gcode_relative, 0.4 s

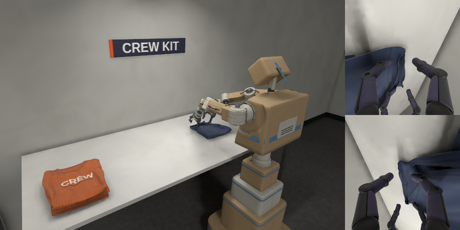R 658 -76 846, 57 17 -81, -82 12 -55, 39, tips 0 -29 146, 0 27 147. L 654 63 843, 57 -16 -80, 82 12 56, 43, tips 0 30 146, 0 -30 146. Base. Camera -679 1197 1633, 77 -52 -37, -56 -83 1

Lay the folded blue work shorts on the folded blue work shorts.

T1 G91 G1 X22.0 Y-11.1 Z2.3 A0.0 B-5.7 C-1.4 S47.9
T2 G91 G1 X21.9 Y-3.0 Z3.1 A0.0 B-5.7 C1.1 S43.5
